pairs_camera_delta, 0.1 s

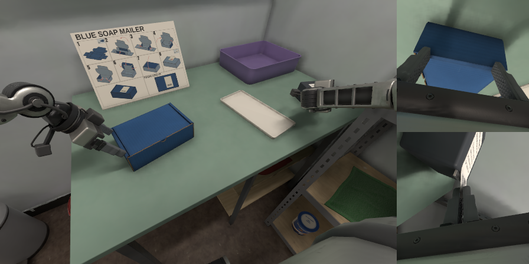R 519 -145 650, 77 -19 61, -7 -97 -21, 4. L -250 28 489, 35 43 83, -62 -56 55, 99. Base. Head -20 46. Camera 452, 0 -70 -71

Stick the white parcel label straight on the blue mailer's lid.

R: position x=+0 y=+2 z=+2 rotation rx=-0.4 ry=-0.1 rz=+0.1 grip=-3 | L: position x=-1 y=+9 z=+8 rotation rx=-0.8 ry=-0.7 rz=+0.7 grip=+1 | head pan=+0.1 tilt=+0.0
